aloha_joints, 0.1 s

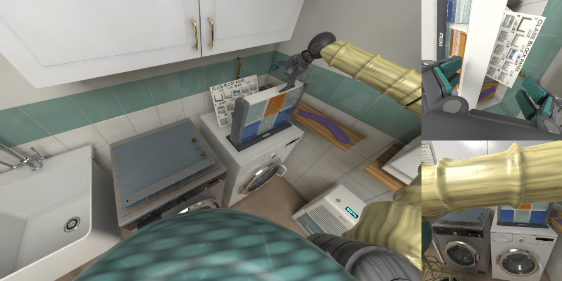R joints 107 72 84 99 -87 -65 -84, 816 -474 1239, 53 21 -82, 76 30 57, 112. Torso joints 743. Base. Head -8 48. Camera 128 -13 1590, 66 -9 -75, -14 -99 0
[1.874, 1.257, 1.467, 1.730, -1.519, -1.134, -1.459, 1.00, 0.743, 0.000, 0.000, 0.000, -0.141, 0.841]

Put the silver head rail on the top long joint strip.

[1.901, 1.254, 1.462, 1.770, -1.510, -1.183, -1.423, 1.00, 0.743, 0.000, 0.000, 0.000, -0.141, 0.840]
